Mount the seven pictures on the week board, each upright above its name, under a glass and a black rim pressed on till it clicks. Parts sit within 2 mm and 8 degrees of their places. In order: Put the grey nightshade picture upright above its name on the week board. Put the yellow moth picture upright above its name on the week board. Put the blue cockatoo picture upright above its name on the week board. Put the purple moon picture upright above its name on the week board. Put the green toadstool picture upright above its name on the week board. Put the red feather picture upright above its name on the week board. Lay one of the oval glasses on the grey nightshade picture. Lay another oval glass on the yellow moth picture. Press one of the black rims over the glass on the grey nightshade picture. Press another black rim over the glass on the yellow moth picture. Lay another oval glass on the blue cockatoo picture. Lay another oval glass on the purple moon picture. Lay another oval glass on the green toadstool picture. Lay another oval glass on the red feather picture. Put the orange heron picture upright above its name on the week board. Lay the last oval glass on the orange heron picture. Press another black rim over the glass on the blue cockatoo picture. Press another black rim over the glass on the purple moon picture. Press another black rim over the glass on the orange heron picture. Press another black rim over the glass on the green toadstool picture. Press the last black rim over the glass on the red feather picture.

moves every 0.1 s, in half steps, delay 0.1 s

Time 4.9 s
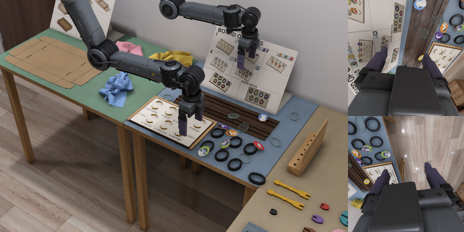C539 R516782575500600500444500417094e435731617 L579782683500600500444500417094e498734723

hold
B503500496
B512499487
B524497475
B536495463
B546494453
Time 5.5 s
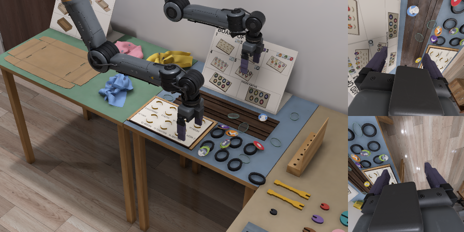C539 R515783566500600500439500421094e436731613 L583782670500600500439500420094e503734717

B554492444
B559491438
B562490435
B563490434
B561491436
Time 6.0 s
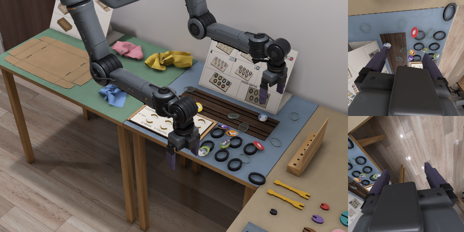C539 R507782527500600500423500437094e441731592 L597782613500600500423500436094e529734679

B557491440
B551492446
B543494454
B533496464
B523497476
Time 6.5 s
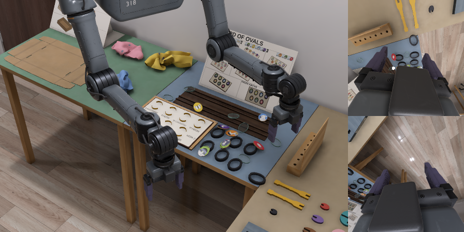C539 R492782494500600500411500454094e441731570 L598782559500600500411500454094e545734636

B511498489
hold
hold
hold
hold
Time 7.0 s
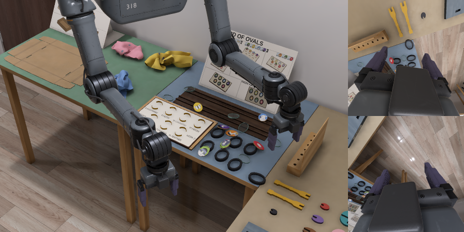C539 R489783490500600500410500457094e440731566 L597782552500600500410500456094e547734627

hold
hold
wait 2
Le510498501
hold
Le513496498
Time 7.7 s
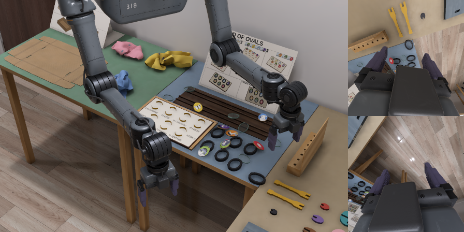C539 R489782490500600500410500457094e440731566 L597782552500600500410500456094e548734627

hold
Le514496496
L497498502500502500460
L494488509500506500460e512500511
L484482523501512497460
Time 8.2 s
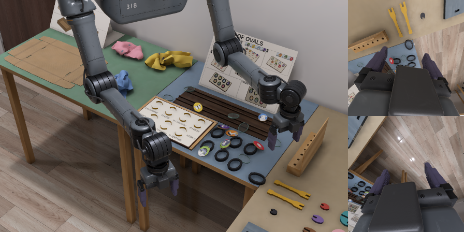C539 R489782490500600500410500457094e440731566 L597781552500600499410500457094e551733627

L467484548500524493500
L448490573500538493461
L436502591502548492500
L431512597502554489500
L428524601502554489500
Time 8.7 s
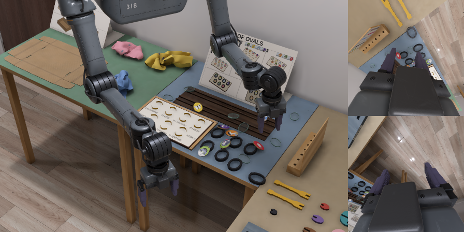C539 R489782490500600500410500457094e440731566 L584779570507600499401507489048e549736648

L430532600504552488500
L432544596504550488500
L436554591505550489500
L437568586506546491500
L444578578506542491500e507460575
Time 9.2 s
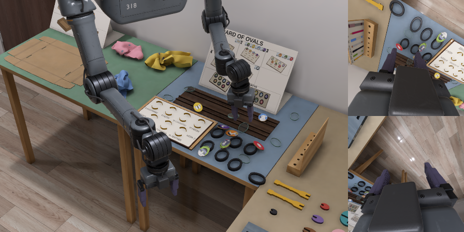C539 R489782490500600500410500457094e440731566 L565791596517598496409518537048e541730683

L452590568506536491500e507470550
L459600557504530492500
L467604541504522495500
L480602531502516496500
L487588516
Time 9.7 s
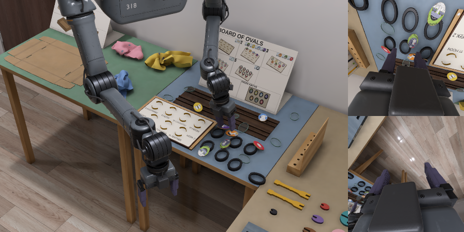C539 R489782490500600500410500457094e440731566 L554817612524597495425521563048e542724695

L491570508500504500500
L498548504
L501532502
hold
L500504500
